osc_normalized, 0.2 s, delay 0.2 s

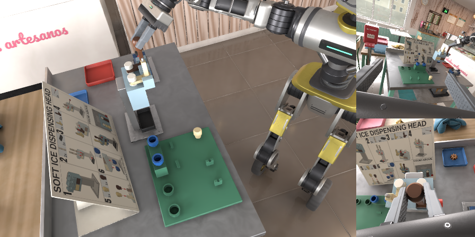R 486 -464 342, 70 -26 -67, -35 -94 0, 28. L 346 339 395, 59 -80 -6, -80 -60 8, 110. Camera 895 131 833, -41 -48 -78, -66 75 -11

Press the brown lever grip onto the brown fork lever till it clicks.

[-0.015, 0.011, 0.110, 0.000, 0.000, 0.000, 1.00, 0.000, 0.001, 0.000, 0.000, 0.000, 0.000, -1.00]
